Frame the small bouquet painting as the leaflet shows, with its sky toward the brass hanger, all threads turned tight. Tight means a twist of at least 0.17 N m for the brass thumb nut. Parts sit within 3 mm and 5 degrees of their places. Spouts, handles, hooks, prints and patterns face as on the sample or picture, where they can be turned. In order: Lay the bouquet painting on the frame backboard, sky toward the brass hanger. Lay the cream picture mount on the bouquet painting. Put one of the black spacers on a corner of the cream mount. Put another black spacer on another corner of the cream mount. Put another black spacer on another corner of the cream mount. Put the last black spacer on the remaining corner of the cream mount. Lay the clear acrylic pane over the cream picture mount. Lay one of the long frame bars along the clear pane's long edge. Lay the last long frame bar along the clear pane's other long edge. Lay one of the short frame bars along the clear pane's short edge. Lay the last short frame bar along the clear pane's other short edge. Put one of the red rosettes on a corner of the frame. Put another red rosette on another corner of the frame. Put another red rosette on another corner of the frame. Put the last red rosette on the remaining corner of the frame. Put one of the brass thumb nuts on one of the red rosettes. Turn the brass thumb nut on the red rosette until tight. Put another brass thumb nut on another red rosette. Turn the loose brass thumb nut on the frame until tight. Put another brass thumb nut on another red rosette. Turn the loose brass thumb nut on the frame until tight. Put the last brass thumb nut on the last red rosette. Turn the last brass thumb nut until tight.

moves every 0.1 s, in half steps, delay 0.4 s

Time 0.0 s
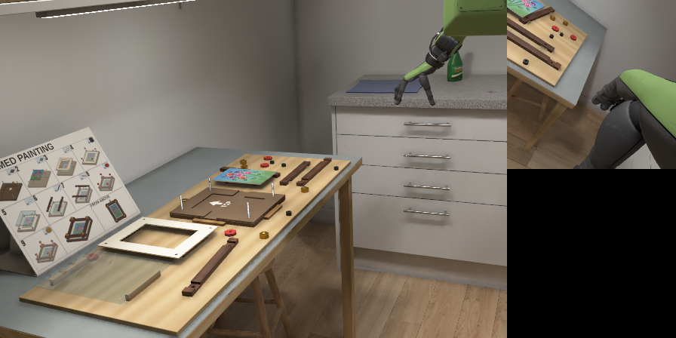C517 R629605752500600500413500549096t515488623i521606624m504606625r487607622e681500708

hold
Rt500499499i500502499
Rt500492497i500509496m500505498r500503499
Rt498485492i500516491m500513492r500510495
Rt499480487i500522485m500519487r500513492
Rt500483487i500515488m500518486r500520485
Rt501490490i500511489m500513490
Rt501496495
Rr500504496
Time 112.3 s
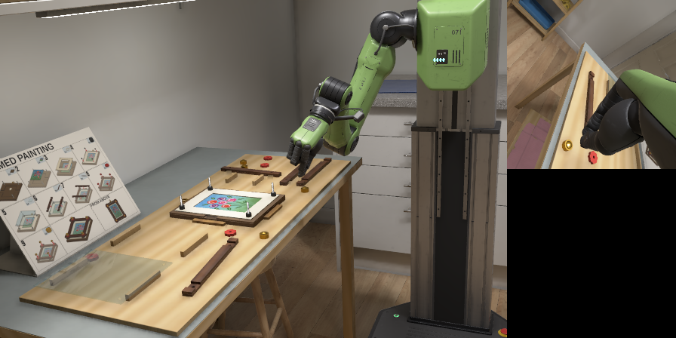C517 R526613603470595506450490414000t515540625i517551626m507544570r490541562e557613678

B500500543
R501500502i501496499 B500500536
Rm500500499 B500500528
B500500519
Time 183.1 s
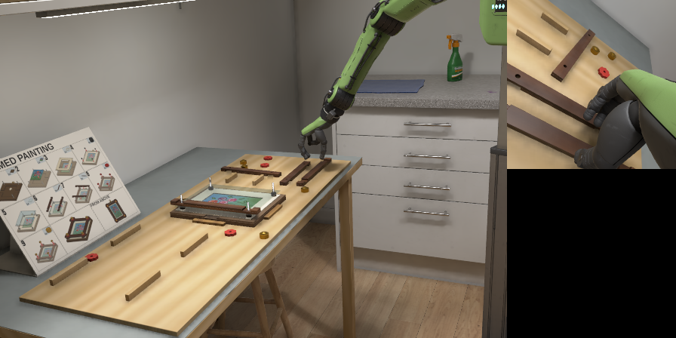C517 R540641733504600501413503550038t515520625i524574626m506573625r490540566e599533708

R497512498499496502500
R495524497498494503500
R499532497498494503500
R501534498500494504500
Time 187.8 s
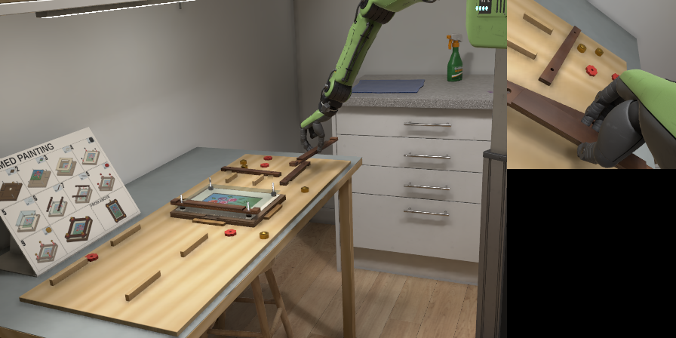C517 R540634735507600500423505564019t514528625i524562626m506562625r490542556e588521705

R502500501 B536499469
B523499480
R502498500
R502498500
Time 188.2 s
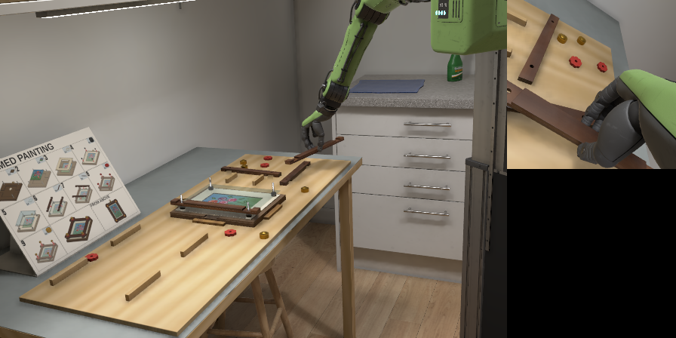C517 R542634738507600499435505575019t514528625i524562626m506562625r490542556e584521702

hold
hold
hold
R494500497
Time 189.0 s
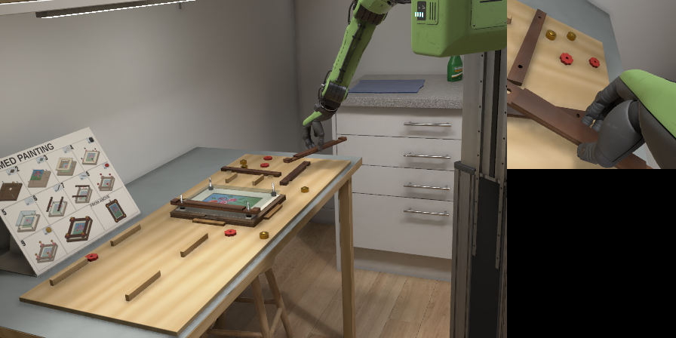C517 R541634739507600499438505578019t514528625i524562626m506562625r490542556e583521701

R449494470515528519500
R449492468515528519500
R450492466513530519500
R450492464511532516500
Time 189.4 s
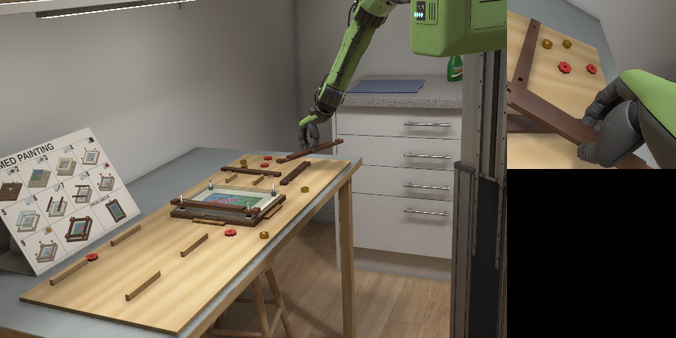C517 R535634736498600506447494585019t514528625i524562626m506562625r490542556e584526699

R449492460509532516500
R445492457506534513500
R444492451504536511500
R445494447500536508500
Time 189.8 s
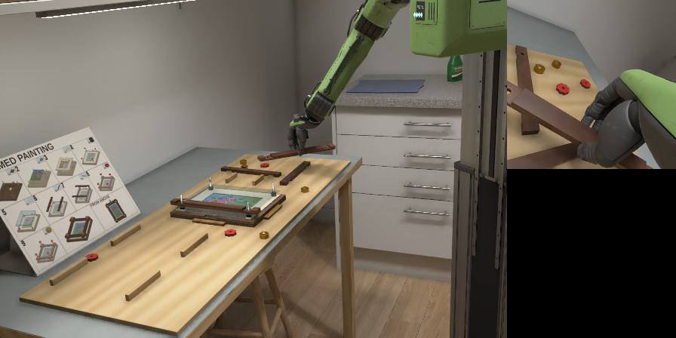C517 R523633729487598518469479593019t514528625i524562626m506562625r490542556e584536695

R442494442497536506500
R440494440493536503500
R437496435490534500500
R434496428486534499500
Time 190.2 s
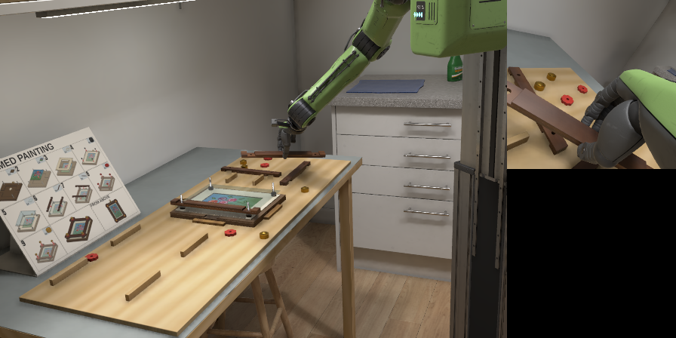C517 R511632720484595526497474596019t514528625i524562626m506562625r490542556e579551687

R431496424482532497500
R430494421479528494500
R432494422477524493500
R439496425477518493500
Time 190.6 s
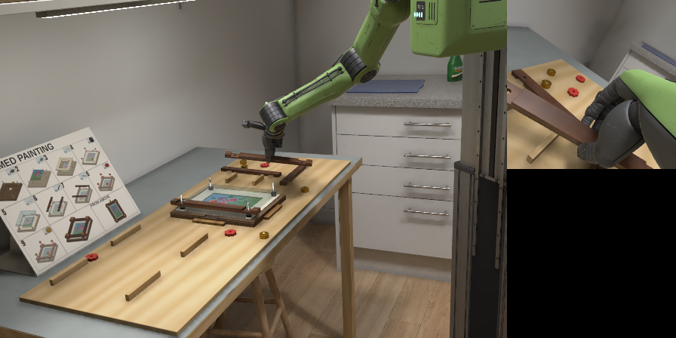C517 R498631706490597523523480595019t514528625i524562626m506562625r490542556e564562673

R456508443480512496500
R475520463486506499500
R489516484
hold
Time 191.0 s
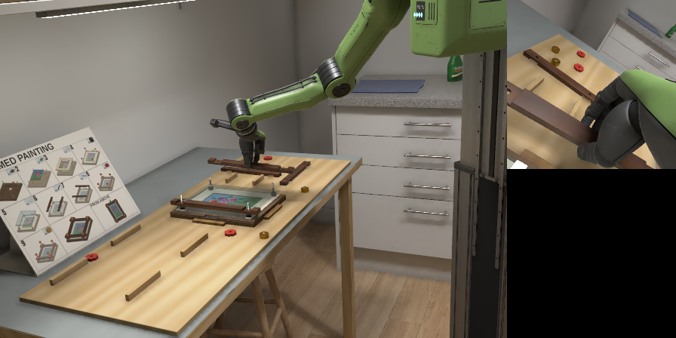C517 R484630689497600508541493591019t514528625i524562626m506562625r490542556e545564657

hold
hold
hold
hold
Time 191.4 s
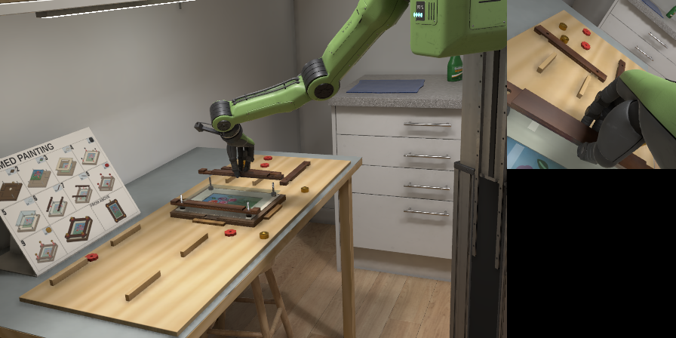C517 R479633682499600500545500589019t514528625i524562626m506562625r490542556e539563652

hold
R502498500
hold
hold
hold
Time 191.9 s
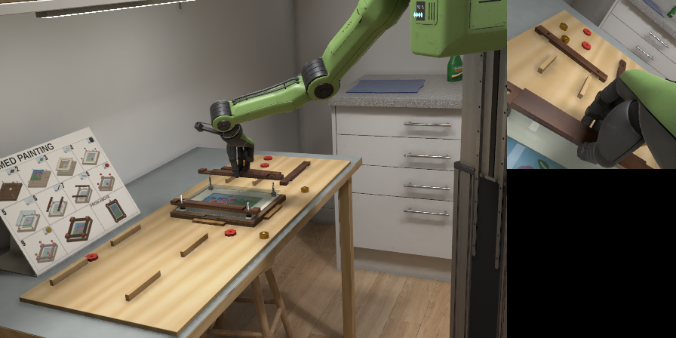C517 R479633682499600500545500589019t514528625i524562626m506562625r490542556e539563652

R500502500500502500500
R502506500
R502508500
R504508501500502500500
hold
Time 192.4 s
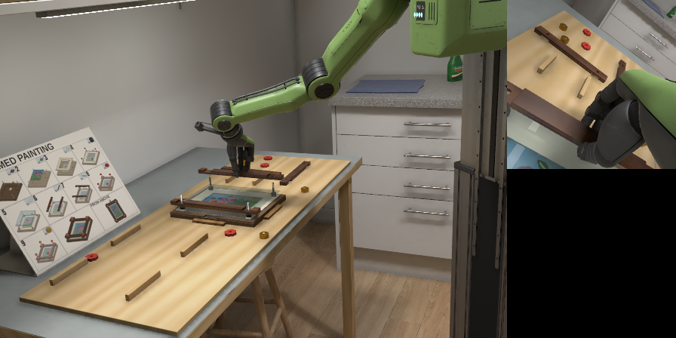C517 R479633682499600500545500589019t514528625i524562626m506562625r490542556e539563652

hold
hold
hold
R500504500498498500500
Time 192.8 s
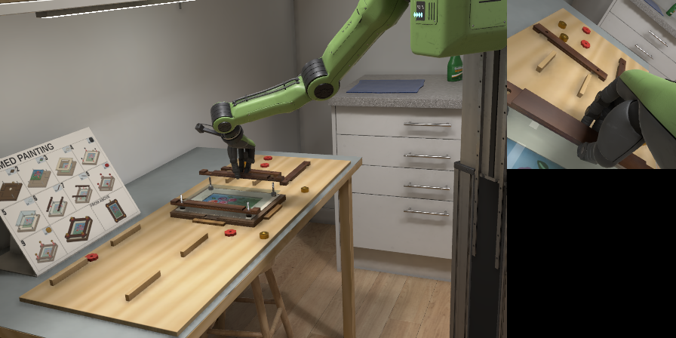C517 R480634682499600500546500589019t514528625i524562626m506562625r490542556e539563651

R498508500
R498510500
R500510500
R500510500498500500500
R500510500
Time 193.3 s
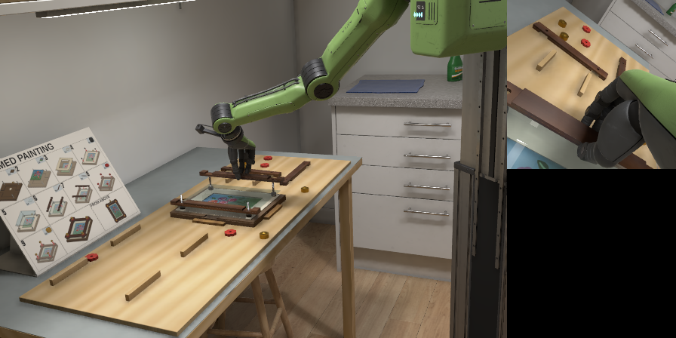C517 R480635682499600499545501589019t514528625i524562626m506562625r490542556e539563651

R500506500500500502500
hold
hold
hold
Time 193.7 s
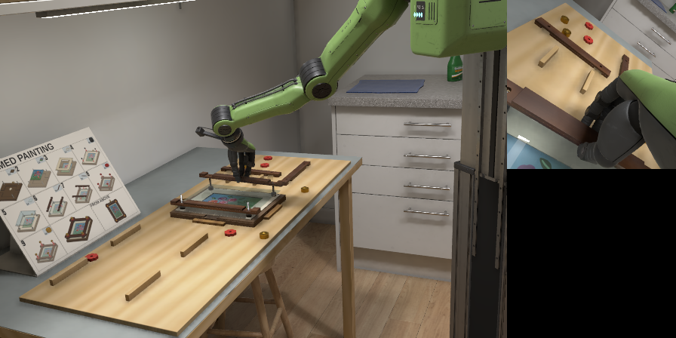C517 R480638682499600498545502589019t514528625i524562626m506562625r490542556e538563650

R500512500498500500500
R502524500498502502500
R502524500497502504500
R500518500498500502500
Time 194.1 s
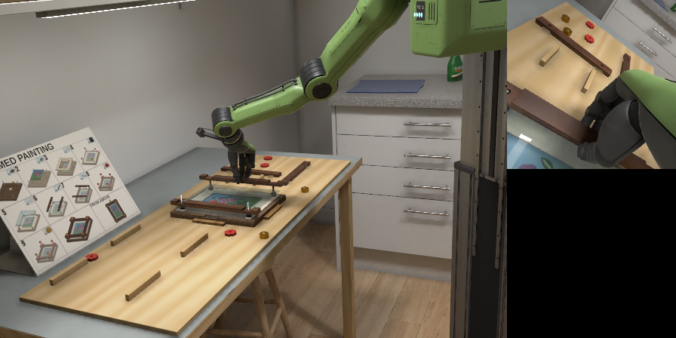C517 R479638682498600498545502589019t514528625i524562626m506562625r490542556e538563650

R500510500
hold
hold
Rt501511497i499493498m500494498r500501499
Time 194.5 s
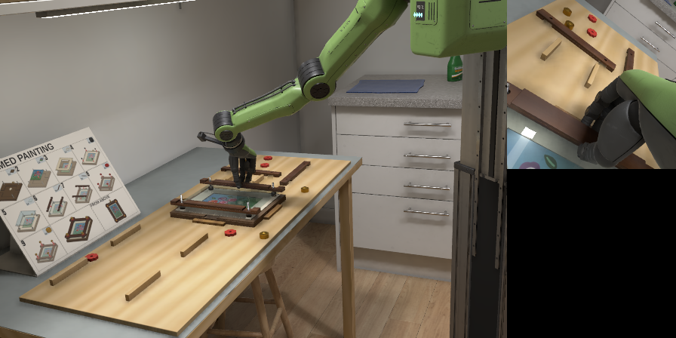C517 R480643682497600496546505589019t514528625i524561626m506562625r490542556e536562648

Rt500504499i500498499m500498499r500501500
Rt500499500i500501500m500501500r500499500
Rt500498500i500503500m500502500r500499501
Rt500497500i500504500m500504500
Rt500496500i500504500m500504500
Rt501493500i500510500m500509500r500499504
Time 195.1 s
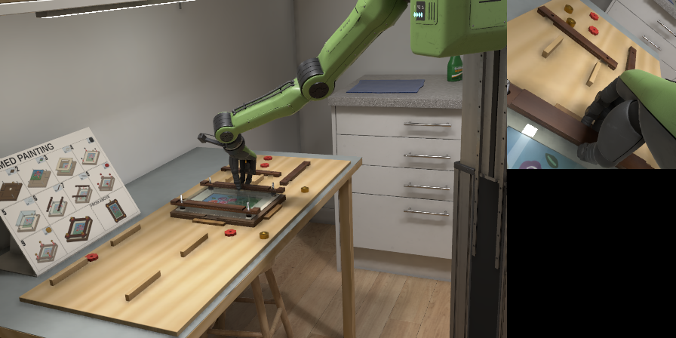C517 R480643682497600496546505589021t514527625i524562626m506562625r490543556e536562648

Rt501496500i500508500r500499505
Rr500498506
R500500500r500499505
R500498500r500500504
